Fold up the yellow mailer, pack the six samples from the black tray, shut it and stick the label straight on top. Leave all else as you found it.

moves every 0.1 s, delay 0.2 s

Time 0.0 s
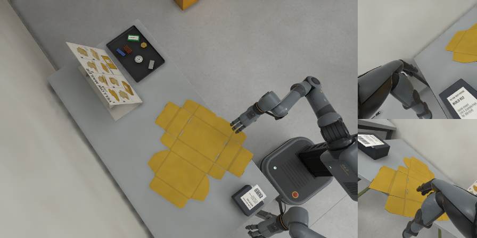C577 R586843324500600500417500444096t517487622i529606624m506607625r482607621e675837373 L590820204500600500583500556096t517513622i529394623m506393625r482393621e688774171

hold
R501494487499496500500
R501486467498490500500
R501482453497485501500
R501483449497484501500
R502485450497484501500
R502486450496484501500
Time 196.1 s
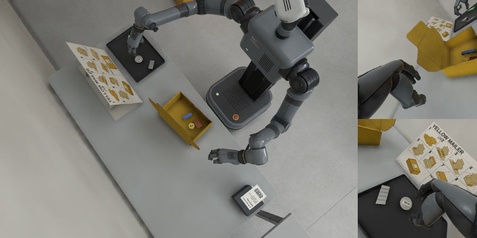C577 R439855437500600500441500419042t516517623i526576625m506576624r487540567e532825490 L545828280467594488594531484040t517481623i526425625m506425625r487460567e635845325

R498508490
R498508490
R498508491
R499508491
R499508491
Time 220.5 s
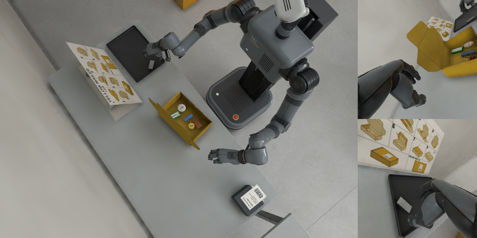C577 R463855425500600500401500515047t517515624i526579625m506578624r487540566e547843479 L545828280467594488594531484040t517481623i526425625m506425625r487460567e635845325

R486516498500506500500t500502500i500498500
R488516498500506501500t500504500i500498500m500498500
R493518499500504501500t501510498i500494499m500495499r500500498
R498519500t500503500i500498500m500499500r500501500
R500519501t500497500r500500501
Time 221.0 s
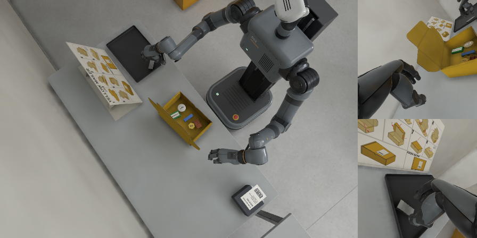C577 R457863424500600500403500524041t517519624i526576625m506576624r487540566e546844475 L545828280467594488594531484040t517481623i526425625m506425625r487460567e635845325

R500518500e504501504
R500512500i500501500
hold
hold
hold
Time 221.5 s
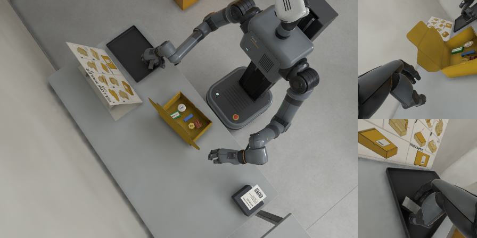C577 R457871424500600500403500525040t517519623i526575625m506575624r487540567e548844476 L545828280467594488594531484040t517481623i526425625m506425625r487460567e635845325

Rt500505500i500495500m500495500
hold
Ri500495500m500495500
Rt500503500i500495500m500495500
Rt500503500i500495500m500496500
Rt500503500i500495500m500495500
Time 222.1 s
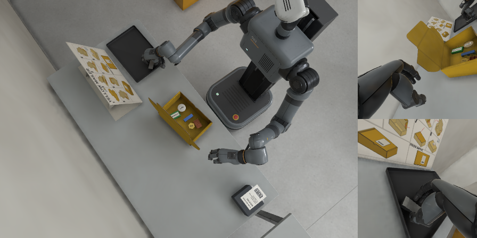C577 R457871424500600500403500525030t517523623i526570625m506570624r487540567e548844476 L545828280467594488594531484040t517481623i526425625m506425625r487460567e635845325

Rt500504500i500495500m500495500
Rt500499500i500495500m500495500
Rt500502500i500498500m500499500
Rt501510498i500496499m500497499r500500498
Rt502518495i500494497m500495497r500500497
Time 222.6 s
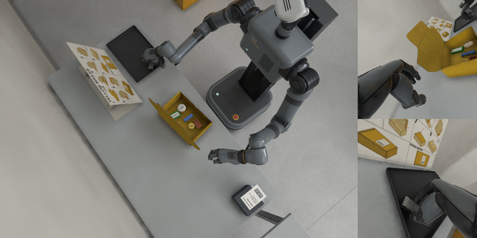C577 R457871424500600500403500525023t517524624i525563625m506563625r487540567e548844476 L545828280467594488594531484040t517481623i526425625m506425625r487460567e635845325

Rt501514497i500495498m500496498r500500497
Rt501513497i499492498m500495498r500500497
Ri499491498r500500497
Rt502511498r500500497
Rt502509498m500496499r500500497
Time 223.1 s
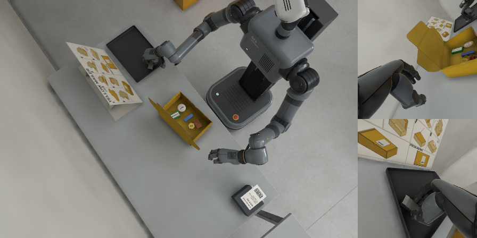C577 R457870424500600500403500525018t516528623i525564625m506562624r487540563e548844476 L545828280467594488594531484040t517481623i526425625m506425625r487460567e635845325

Ri500494499r500501498
Ri500494498m500496499
Rt502507498
Rt502508498i499493498r500501500
Rt502510498m500495499r500501499
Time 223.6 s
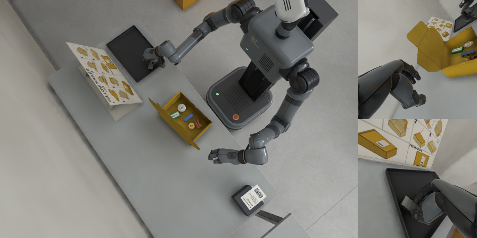C577 R457870424500600500403500525013t516532622i525562625m506560624r487541559e548844476 L545828280467594488594531484040t517481623i526425625m506425625r487460567e635845325

Rt502511497i499492497m500495498
hold
Rt502513496i499491497m500494497r500500499
hold
R501494499500499500500
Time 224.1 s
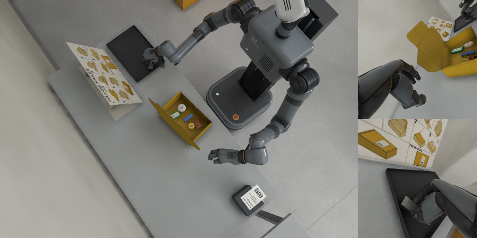C577 R457870424500600500403500525012t516532622i525561624m506560624r487542558e548844476 L545828280467594488594531484040t517481623i526425625m506425625r487460567e635845325

R501478498500498500500
R502470495501494501500m500494497r500501499
R506478489502488503500
R509487484502483504500t502512496i500497499m500490496
R510492482502482503500m500496499
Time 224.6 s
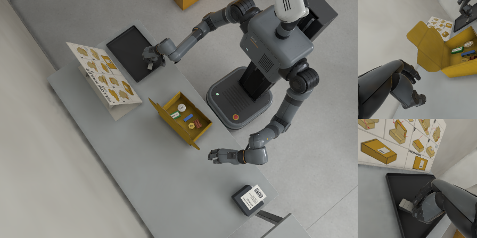C577 R458861422499600501402498518000t517540620i524553622m506557622r486543557e546843477 L545828280467594488594531484040t517481623i526425625m506425625r487460567e635845325

R510492481502482503500t499491504i500505502m500505504r500497510
R511492479502482504500t499494504i500502502m500502504
R511491478502482504500t499496503i500500502m500500503
R511491478502482504500t500503501i500497501m500496501e495494507
R508495485501488502500t500505500i500495500m500496500
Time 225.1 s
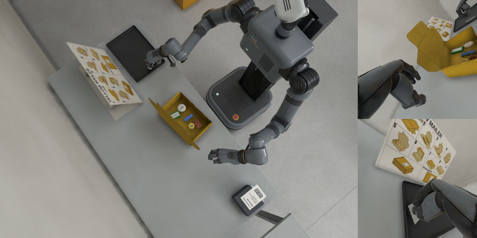C577 R463857412490599503402491484004t517536623i524557624m506556624r487540566e546841480 L545828280467594488594531484040t517481623i526425625m506425625r487460567e635845325

R503498494t500505500
R500500499500499500500t501505498i500496498m500496498
Rt501512496i499493498m500494497r500500497
R500500500i499493498m500494497
R498501502499503499500t501507498i500497499m500499499r500500498
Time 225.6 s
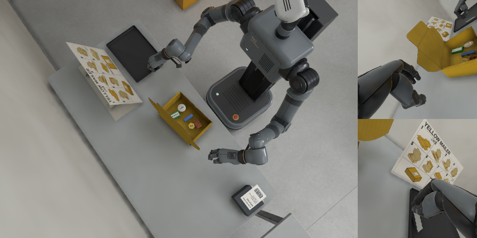C577 R465855407487599504405489470000t517541623i524552624m506551624r487540567e545840482 L545828280467594488594531484040t517481623i526425625m506425625r487460567e635845325

R494502506499508499500t501492500i501510500m500512501r500500501
R491504509499512499500t500478501i502521501m500524502r500500502
R490504509499513498500t500474501i502521501m500520501r500500503
R490504510499513498500i502517499m500517499
R491504510499512498500i501508499m500508499r500500501
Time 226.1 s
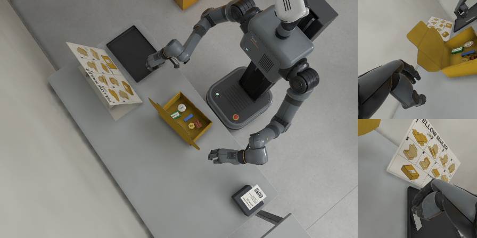C577 R463856409489599504402490483021t517529624i525566626m506567625r487540566e544841479 L545828280467594488594531484040t517481623i526425625m506425625r487460567e635845325

R491504510498512499500m500505500
R491504510499512499500
R491504509499512498500
R490504509499513498500
R490504509499513499500
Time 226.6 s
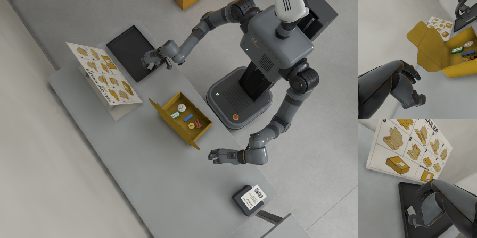C577 R458858415494600503400493506046t517515624i526578625m506578625r487540567e543843474 L545828280467594488594531484040t517481623i526425625m506425625r487460567e635845325

R491504510499512499500
R491504510499512498500
R490504510499512498500
R490504509498512498500
R491504510498512498500
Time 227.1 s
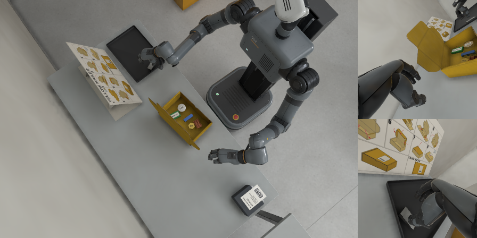C577 R453861420498600502404498529046t517515624i526578625m506578625r487540567e541843469 L545828280467594488594531484040t517481623i526425625m506425625r487460567e635845325

R494507507499509499500
R497511503e499499501
R499514501
R500514501
R501510500
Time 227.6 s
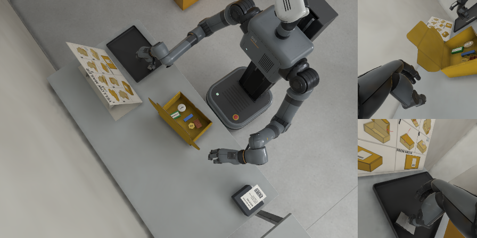C577 R449865423500600500410500543046t517515624i526578625m506578625r487540567e540843467 L545828280467594488594531484040t517481623i526425625m506425625r487460567e635845325

hold
hold
R500503500
hold
hold
hold
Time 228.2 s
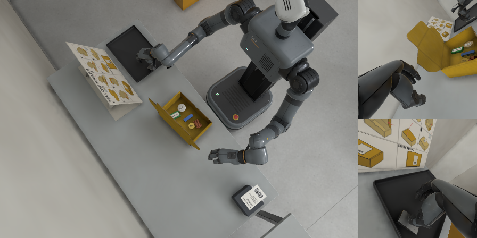C577 R450868423500600499410500543046t517516624i526578625m506578625r487540567e540843468 L545828280467594488594531484040t517481623i526425625m506425625r487460567e635845325

R496503501
R491502504
R488502506
R487502507t501502499
R491496505t501503499
R497485502
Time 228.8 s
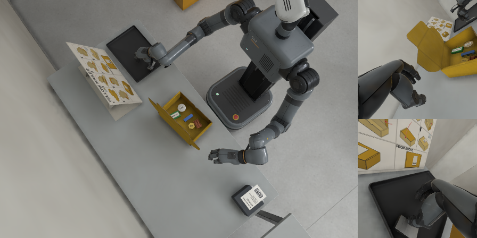C577 R445868425501600499410501543048t517513624i526578625m506578625r487540567e538842467 L545828280467594488594531484040t517481623i526425625m506425625r487460567e635845325

R507477497t500501500
R519478493t500500501
R528481491
R531482490
R524487492
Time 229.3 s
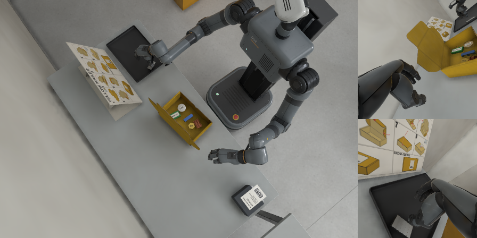C577 R451859423500600500410500543046t517516624i526578625m506578625r487540567e539843467 L545828280467594488594531484040t517481623i526425625m506425625r487460567e635845325

R511494496
hold
hold
R501513505500501500500t500503500i500497500m500497500
R503526509500502500500i500498500m500498500r500500499e512503511
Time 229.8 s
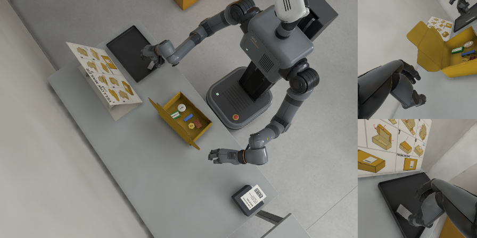C577 R457855421500600500410500543046t517516624i526578625m506578625r487540567e541844467 L545828280467594488594531484040t517481623i526425625m506425625r487460567e635845325

R503529508t500510498i500495499m500496499r500500498
R501523505t500502500i500499500m500499500r500501500
R501520502t500507499i500496500m500496500r500500499
R501518500t500497500i500501500m500500501r500500501
R500510500t500497500i500501500
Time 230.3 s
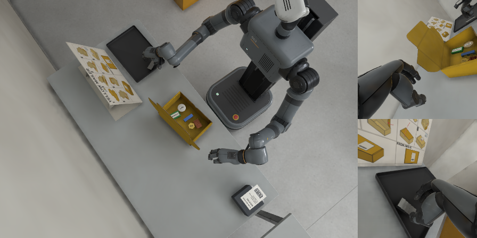C577 R458868424500600500411500545035t517523623i526573625m506574624r487540566e547846470 L545828280467594488594531484040t517481623i526425625m506425625r487460567e635845325

R500503500m500501500
hold
hold
Rt500505500i500495500m500495500
hold
Ri500495500m500495500
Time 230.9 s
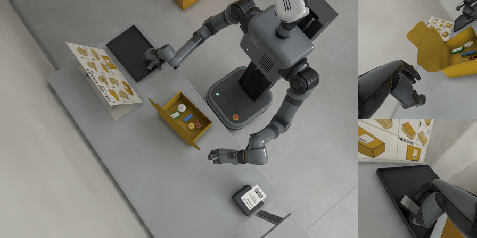C577 R458871424500600500411500545036t517521623i526573625m506573625r487540567e547846470 L545828280467594488594531484040t517481623i526425625m506425625r487460567e635845325

Rt500503500i500495500m500495500
Rt500503500i500495500m500495500
Rt500498500i500495500m500495500
Ri500495500m500495500
Ri500499500m500495500
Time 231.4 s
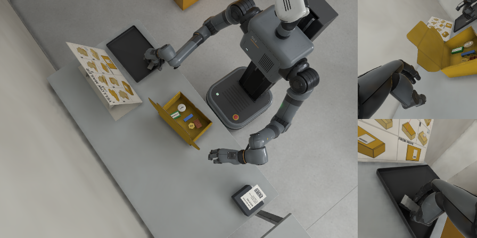C577 R458870424500600500411500545023t517525623i525565625m506564625r487540567e547846470 L545828280467594488594531484040t517481623i526425625m506425625r487460567e635845325

Ri500501500m500495500
Rm500497500
Rt500505500i500497500m500499499
Rt500508499i500495499m500498498r500500497
hold
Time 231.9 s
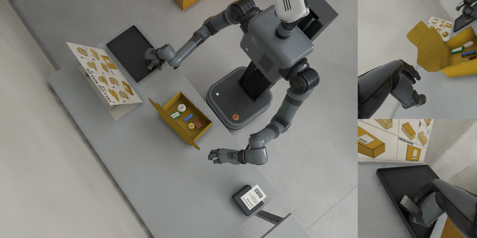C577 R458870424500600500411500545023t517523623i525564625m506560625r487540567e547846470 L545828280467594488594531484040t517481623i526425625m506425625r487460567e635845325

Rt501507499i500496499m500496499r500500497
Rr500500497
hold
Rm500497499r500501498
Rr500501498
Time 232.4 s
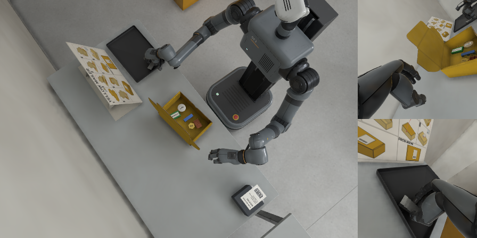C577 R458870424500600500410500545018t517525623i525561625m506558624r487540562e547846470 L545828280467594488594531484040t517481623i526425625m506425625r487460567e635845325

R498502501
R495501503
R492501504
R491501505
R491501505
R491501505
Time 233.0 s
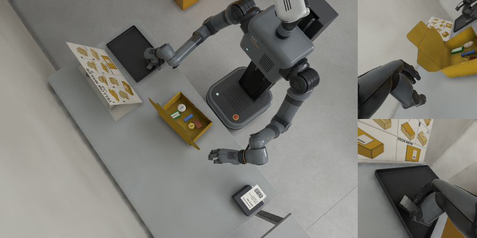C577 R456870425500600500410500545018t517525624i525561624m506558624r487541560e546845470 L545828280467594488594531484040t517481623i526425625m506425625r487460567e635845325

R493501504
hold
hold
hold
Rt500503500i500499500m500499500
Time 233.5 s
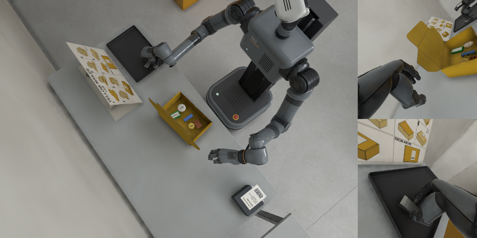C577 R453870427500600500410500545019t517524624i525561625m506558624r487541560e545845470 L545828280467594488594531484040t517481623i526425625m506425625r487460567e635845325

Rt500499500i500499500m500499500
Ri500501500m500501500
Rt500498500i500502500m500502500
Rt500498500i500503500m500503500
Rt500497500i500503500m500504500
Rt500492500i501510500m500513500r500499503
Rt500488499i501513500m500516500r500499504
R500500500t500493500r500499505
Rt500499500
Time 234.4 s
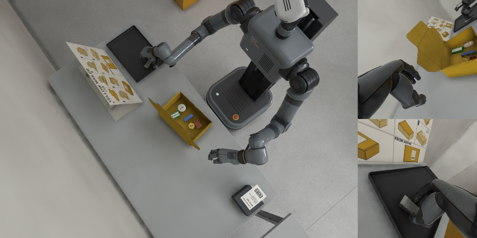C577 R453871427500600500410500545040t517515624i526572625m506571624r487540562e545845470 L545828280467594488594531484040t517481623i526425625m506425625r487460567e635845325

Rt500504500r500500502
Rr500500501
Rt500502500r500500501
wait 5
R499500498
R497500494
R495500490
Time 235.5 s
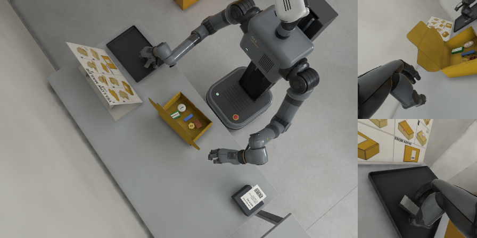C577 R453871426500600500410500545044t517516623i526577625m506577624r487540566e545845470 L545828280467594488594531484040t517481623i526425625m506425625r487460567e635845325

R494500489
R496499492
hold
R500500500
hold
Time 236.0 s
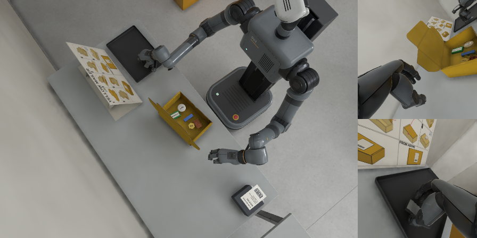C577 R451870422500600500410500545044t517516623i526577625m506577624r487540566e542844467 L545828280467594488594531484040t517481623i526425625m506425625r487460567e635845325

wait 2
Rt500503500i500497500m500498500
Rt500505500i500495500m500495500
Ri500495500
Rt500504500i500495500m500495500
Rt500504500i500495500m500495500
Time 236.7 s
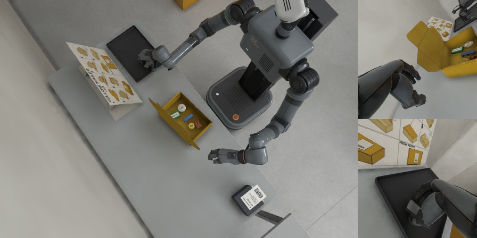C577 R451871422500600500410500545038t517519623i526573625m506573624r487540566e542844467 L545828280467594488594531484040t517481623i526425625m506425625r487460567e635845325

Rt500499500i500495500m500495500
Ri500495500m500495500
Ri500495500m500495500
Ri500495500m500495500
Ri500495500m500495500
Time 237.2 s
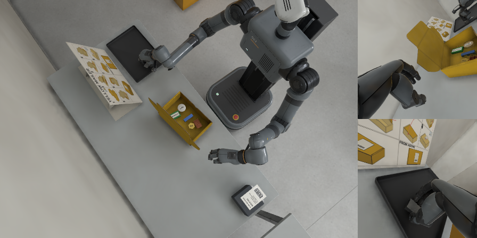C577 R451871422500600500410500545029t517520624i525566625m506566624r487540566e542844467 L545828280467594488594531484040t517481623i526425625m506425625r487460567e635845325

Ri499495500m500495500
Ri499494500m500495500
Ri500498500m500498500
Rt501511499i500497499m500498499r500500499
Rt501519496i500494497m500495497r500500497
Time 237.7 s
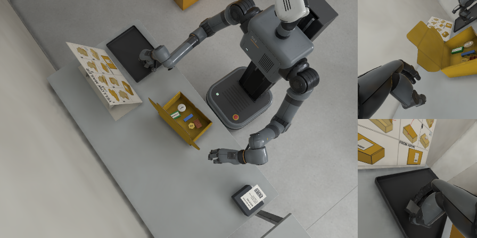C577 R451871422500600500410500545024t517518624i525559625m506559625r487540566e542844467 L545828280467594488594531484040t517481623i526425625m506425625r487460567e635845325

Rt502524494i499491496m500492495
Ri499489496r500500497
R501500500t502522495i499487496m500489496r500500497
Rm500489496r500500497
Rr500500497
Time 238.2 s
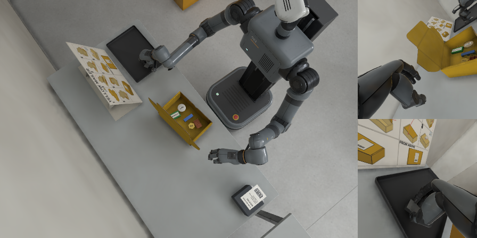C577 R451871422500600500410500545021t517523623i525560625m506559624r487540563e542844467 L545828280467594488594531484040t517481623i526425625m506425625r487460567e635845325

hold
Rr500501497
hold
hold
Rr500501499
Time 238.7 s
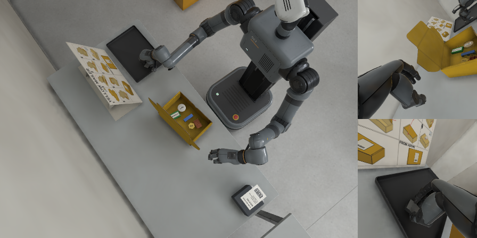C577 R451871422500600500410500545020t517522624i525559625m506559625r487541558e542844467 L545828280467594488594531484040t517481623i526425625m506425625r487460567e635845325

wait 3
R501485498500499500500
R502471496501497500500
R504472492501491501500e493495506
R508484488501485501500
R510490485501482501500
